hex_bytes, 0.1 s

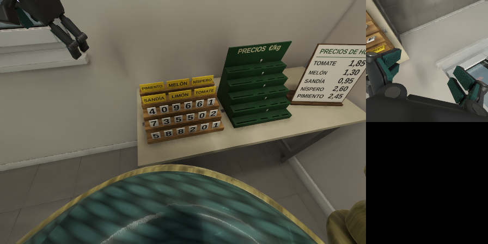R -332 153 395, -36 84 40, -82 -49 29, 112. Base. Head 18 53. Camera 602, 0 80 60, 100 0 0

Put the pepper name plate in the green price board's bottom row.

74587585871B7B87D5002800800800800800
